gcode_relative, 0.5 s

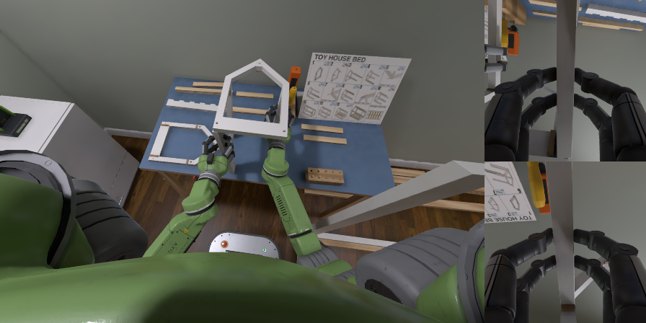R 609 -69 228, 100 -2 -2, 2 100 4, 14, tips 20 -16 145, 18 14 144, -18 15 144, -18 -15 146. L 435 125 245, 96 -2 -26, -1 99 -11, 10, tips 18 13 145, 18 -14 145, -18 -13 145, -18 13 146. Base. Camera 92 9 814, 44 6 -90, 13 -99 0

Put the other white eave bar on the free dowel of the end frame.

T1 G91 G1 X0.0 Y0.0 Z0.0 A0.0 B0.0 C0.0 S0.2
T1 M100 (index) 0.0 0.3 1.2
T1 M100 (middle) 0.0 0.1 1.2
T1 M100 (ring) 0.0 0.2 -1.1
T2 G91 G1 X0.0 Y6.7 Z-0.5 A5.5 B-0.2 C-0.1 S0.1
